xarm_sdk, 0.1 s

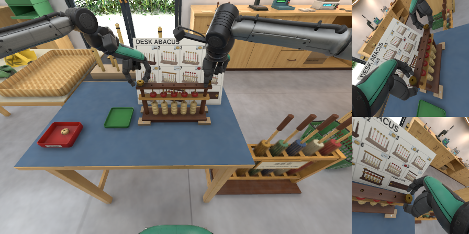R 598 -114 194, -1 1 -100, 95 -32 -1, 34, tips 15 22 124, 24 72 125, 7 72 125, -10 40 64, -21 39 58. L 598 137 194, -1 1 -100, -65 76 1, 35, tips 15 -22 124, 24 -71 125, 7 -73 126, -10 -40 62, -22 -40 56. Base. Camera 158 0 474, 68 0 -74, 0 -100 0
right.set_servo_cartesian([598.3, -114.1, 194.0, -179.6, -0.2, 71.4])
right.set_gripper_position(304)
right.move_thumb(15.0, 22.5, 124.0)
right.move_index(23.9, 71.8, 124.9)
right.move_middle(6.7, 71.7, 125.4)
right.move_ring(-9.9, 40.4, 64.0)
right.move_little(-21.3, 38.8, 57.8)
left.set_servo_cartesian([597.6, 137.0, 194.5, 179.3, 0.1, -139.6])
left.set_gripper_position(309)
left.move_thumb(15.1, -22.0, 124.0)
left.move_index(24.1, -71.2, 125.2)
left.move_middle(6.8, -72.6, 125.7)
left.move_ring(-9.8, -40.2, 61.9)
left.move_little(-22.0, -39.6, 55.8)
base.move(0.0, 0.0, 0.0)

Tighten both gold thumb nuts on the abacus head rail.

right.set_servo_cartesian([597.7, -114.1, 193.5, -180.1, -0.3, 96.4])
right.set_gripper_position(307)
right.move_thumb(14.3, 22.2, 124.0)
right.move_index(23.9, 71.9, 124.9)
right.move_middle(6.8, 71.6, 125.4)
right.move_ring(-9.9, 40.4, 66.0)
right.move_little(-20.8, 39.4, 59.7)
left.set_servo_cartesian([598.0, 135.8, 194.0, 180.0, 0.0, -114.6])
left.set_gripper_position(312)
left.move_thumb(15.3, -21.9, 124.0)
left.move_index(24.1, -71.1, 125.2)
left.move_middle(6.8, -72.7, 125.6)
left.move_ring(-9.9, -40.2, 63.4)
left.move_little(-21.0, -39.6, 57.8)
base.move(0.1, 0.0, 0.0)
